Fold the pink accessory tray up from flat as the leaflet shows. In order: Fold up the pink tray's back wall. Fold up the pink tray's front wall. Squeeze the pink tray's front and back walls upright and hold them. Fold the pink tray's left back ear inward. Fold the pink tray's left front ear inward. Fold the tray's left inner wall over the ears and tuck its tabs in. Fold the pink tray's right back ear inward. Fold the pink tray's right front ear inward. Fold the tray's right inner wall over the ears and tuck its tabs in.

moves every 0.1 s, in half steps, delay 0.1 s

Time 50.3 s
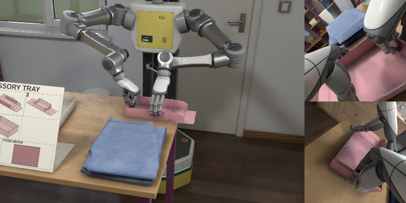C524 R474671616485599503597516480000t518545633i518561633m507548570r489545561e397585673 L508670610502600506522494597104t506535618i525363617m506365618r489363614e601614646

R498506504496500474500t504533482r499501499 L498504502t499494503
R498514504496500482500t504533482 Lt499494503
R500516502498500490500t502517493i502486494 Lt499495504m500500501
R502518502t500499500i500499500m500499501r501500500 Lt499495503i501502501
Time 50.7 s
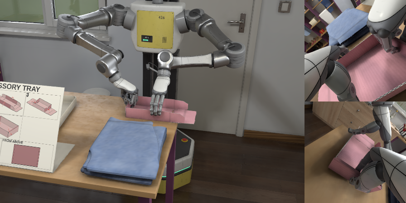C524 R474672616499600499598501479000t518545632i518561633m507549567r489546560e392590677 L508670610502600506521494598104t506535618i524363617m506364618r489363614e601614646

Ri500500499 Lt499495503m500501501
R502516502t500499500i500501500 Lt499495503
Rm500500502 Lt499494504
Ri500501500 Lt499494504
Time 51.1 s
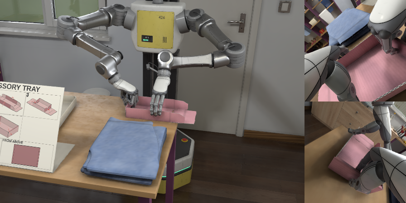C524 R475673616500600499598500479000t517541633i518562633m507548566r490546560e392591677 L508670610502600506521494598104t506535618i524363617m506365619r489363614e601614646

Lt499494504
R498512504i500499500m500500503 Lt499494504
Ri500498500m500500504 Lt499494503
R498506504t500496499i500504501m500499506r500499502 Lt499497502
R498494504t498487500i499511502m500499507r500498505 L498500500t500501500i500500501
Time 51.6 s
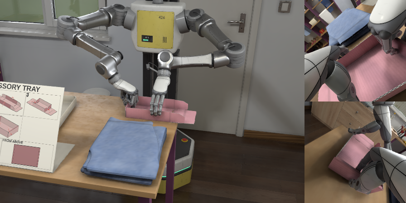C524 R474673616500600499598500479000t517540633i518563633m507549566r490546561e392591677 L508670610502600506521494598104t506535618i524364617m506365619r489363614e601614646

R500482504t497484500i498512501m499500511r500497507 L498496500i500499499m500499499r500499499
R500472502t498490501i498508501m499498512r500498507e502482498 L498492500t500501500
R500458502m499500506r500500505 L500482502t500501499i500498498m500498498r500498498
R500448504m500500503r500500503 L500468504i500498498m500498498r500498498
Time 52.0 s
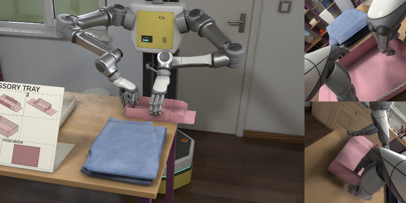C524 R474668616500600500598500479018t515526634i516575635m506546579r490543569e391587677 L507669610501600505521494598104t506537617i525362616m506364618r489362612e601613646

R518448500500506500500r500500502 L518454506500502500500t500502498i500496496m500494495r500496496
R550456493502516500500 L548440505500504500500t500502498r500496497
R566472491502532502500e546460471 L578446511500516500500
R560486491500546502500 L596468517500534500500i500499499r500499499
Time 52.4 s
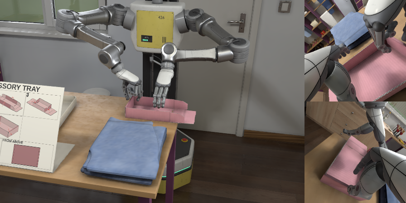C524 R482659614499600501595501468019t515526634i516575635m507547580r490543571e395580675 L516658611502600505526495596104t506539615i525358612m506358613r489357609e611606649

R546496495500554502500 L596490521502550498500
R534500500500558500500 L580496521502558498500e591444565
R524504500500558500500 L562498519502562498500
R518506500500558500500 L554498517502562498500
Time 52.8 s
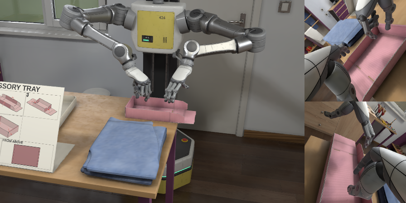C524 R490659613498600502574503433019t515526634i516575635m507547580r490543571e399580672 L534657615505600504562494579104t506539615i525358612m506358613r489357608e631595662

R516504498500558500500 L550498517502560498500
R516502500500558500500 L546498517502560498500
R512502500500558500500 L542498517504562498500
R510502502500558500500e532524484 L540498516504560498500
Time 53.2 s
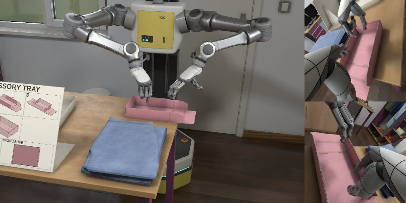C524 R494659612500600504541503409019t515526634i516575635m507547580r490543571e403589670 L544657618509600502589491544104t506539615i525358612m506358613r489357608e638585670

R506504502502558502500 L536498516502560498500
R506504502502558502500 L536498518502562498500
R506502502500556502500 L536498518504562498500
R504504502500556502500 L532498518504562498500e492498488
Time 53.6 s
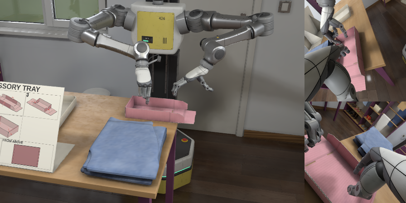C524 R495660612501600505500505400019t515526634i516575635m507547580r490543571e411592666 L552657621510600499599490502104t506539615i525358612m506358613r489357608e639581672

R502504502502544502500 L522498514502548498500e490498486
R500502504502524502500 L510498508502524498500
hold
R498496502
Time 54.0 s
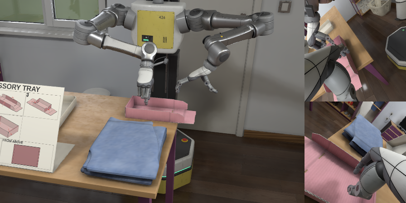C524 R496661613501600505479505402019t515526634i516575635m507547580r490543571e416593664 L556657623510599498597490480104t506539615i525358612m506358613r489357608e638580671

L498498502500500500500
hold
hold
hold
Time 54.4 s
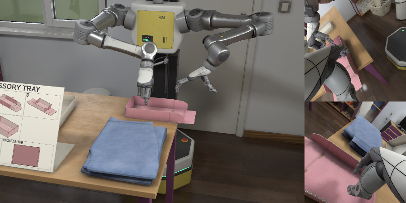C524 R496661612501600505480505402019t515526634i516575635m507547580r490543571e416593664 L556657623510599498597490480104t506539615i525358612m506358613r489357608e638580671

hold
R496498504 L496498504
hold
hold
hold
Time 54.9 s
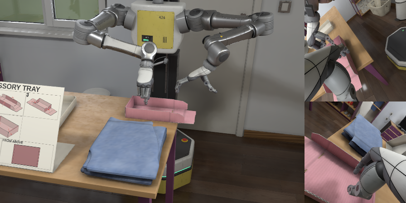C524 R495661613501600505480505402019t515526634i516575635m507547580r490543571e416593664 L555657623510599498597490480104t506539615i525358612m506358613r489357608e638580670

Li500501501m500501500
Lt500494505i497507508m499521508r499509506
Lt501485512i494515515m498560505r498549513
Lt502476516i493522517m500583479r499586492
Lt502479512i495521513m502567460r501581460
Lt502486507i498516508r502545453
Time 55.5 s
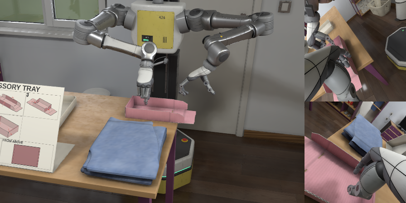C524 R495661613501600505480505402019t515526634i516575635m507547580r490543571e416593664 L555657623510599498597490480098t507520629i518376629m505435606r487430612e638580670

hold
Lm500502495
Lr500501497
Rt500498501i500504500m500500501 Lm500500499
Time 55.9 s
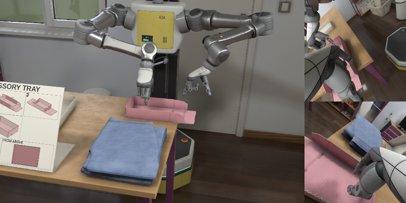C524 R495661613501600505480505402019t515526634i516575635m507547580r490543571e416593664 L555657623510599498597490480074t509510633i517388634m507453581r489456573e638580670

Rt497484502i500521499m499504511r499500506 Lr500500499
Rt494459497i502545491m498530535r498512531
Rt493446485i507555480m497572537r496552549
Rt494454480i507542479m499587516r499590531
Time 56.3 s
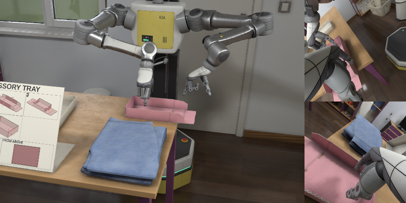C524 R495661613501600505480505402073t510497635i517610631m505563608r488548594e416593664 L555657623510599498597490480074t509510633i517388634m507453580r489457571e638580670

Rt497474483i506521486m502562496r501585502
Rt499489491i503508493
Rt500496496m502508496
hold
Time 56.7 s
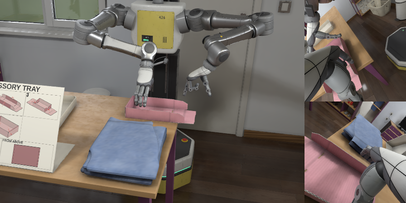C524 R495661613501600505480505402104t506461616i525641612m506640614r488641610e416593664 L555657623510599498597490480074t509510633i517388634m507453580r489457571e638580670

Ri500501500r500501499
hold
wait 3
R500518502 L494520504t500497501i499505501
R500538502500498500500t500501500i500498502m500498502r500499502 L492542506t500492502i499509502m500500499r500500499
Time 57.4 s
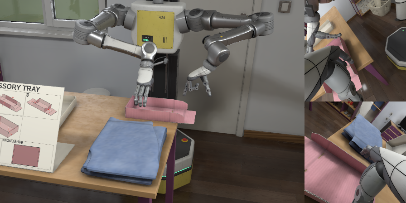C524 R495661613501600505480505402104t506461615i525643612m507642612r488643608e416594664 L555657623510599498597490480073t509510633i517388634m507453580r489457571e638581670

R500542502t500504502i500494505m500495505r500495505 L492548504t500498501i499502501m500500501r501500500
R498532502t501507505i500491508m500492508r500492508 L494540498t500499500i500498500m500500501r501500500
R498518502i500495505m500495505r500495505 L492524474r500500501
R498510502t500504505i500496504m500495504r500495505 L483510450
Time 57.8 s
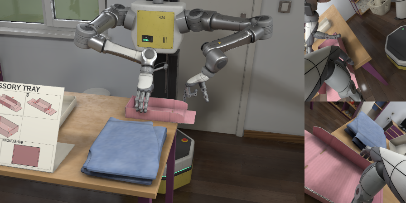C524 R496669613501600506481506402104t506466618i525636618m507636619r488637615e417599664 L554667622510599498597490480069t509507634i516391635m507453581r490457571e636586667

R498506502i500499500m500499500r500494505 L463500440
R498506502t499505503i500497501m500499500 L445498447
Rt500505501r500498501 L430498471e449512453
Rt500506502e504498498 L424496499
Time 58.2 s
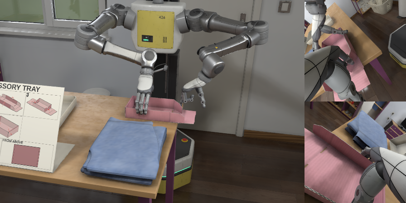C524 R496670612501600506481506402104t506465619i525634619m507634620r489633619e417599664 L546667611510599499597490480067t509506634i516392636m507453581r489457572e626590658

Rt500507504i500499501 L434496525
Rt500506504 L450498537
R498504502t499505503 L470498536i500498499
Rt499505503r500499500 L484498526
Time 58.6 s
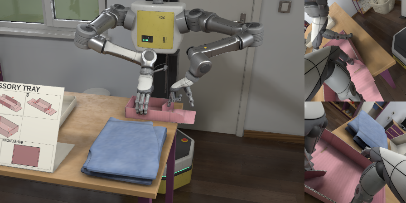C524 R496670613501600506481506402104t506466619i525634619m507634620r488633618e417598664 L534667616511599498597489480067t509506634i516393636m507453581r489457572e622591655

Rt499505503 L494498516500498500500
Rt499505503 L500498502i500495498
Rt499505503r501500500 L518498476
Rt499505502 L537496450
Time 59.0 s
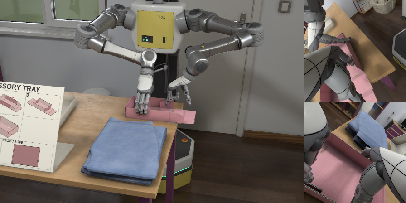C524 R496670613501600506481506402104t506467619i525634619m507634620r488633618e417598664 L533667617511599498598489481066t509506634i516395636m507453581r489457572e623591655

Rt499505502 L557484437i500496499
Rt499505503 L565474441i500497499
Rt499505504r500499501 L549470447
Rt499505504 L527474450
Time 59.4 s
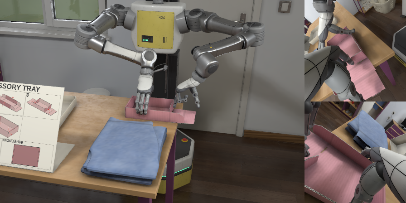C524 R496670613501600506481506402104t506466619i525634619m507634620r489633618e417598664 L545664605510599498598490481067t509506634i516392636m507453581r489457572e624590656

Rt499505503 L515474450e476494480
Rt499505502r500498501 L511476446e470494476
Rt499505503 L499484428e448506463
Rt499505503 L485498412e425522451
